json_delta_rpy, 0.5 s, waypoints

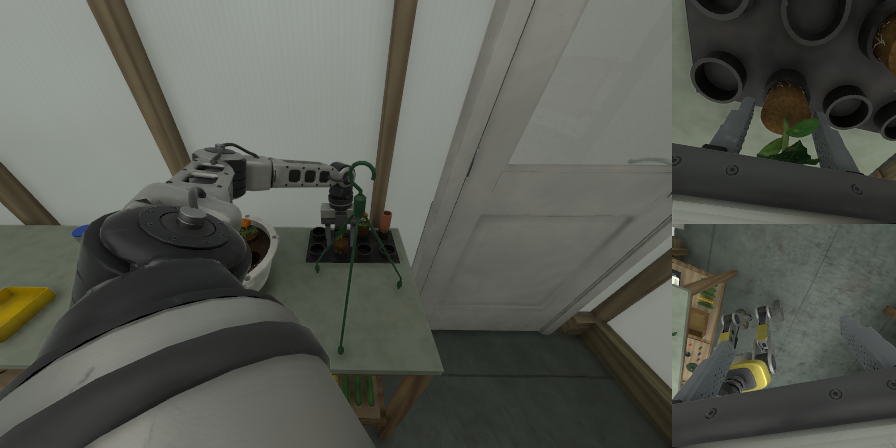R 348 -316 1317, 0 0 -100, 0 -100 0, 110. L 393 479 859, -9 -14 -99, 83 -56 0, 59. Base. Head 55 38. Camera 89 71 1326, 45 64 -62, 82 -57 0

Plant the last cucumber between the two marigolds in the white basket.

{"right": {"position": {"x": 0.3, "y": 0.3, "z": -0.3}}, "left": {"position": {"x": 0.0, "y": 0.1, "z": 0.0}, "grip": 0.47}}
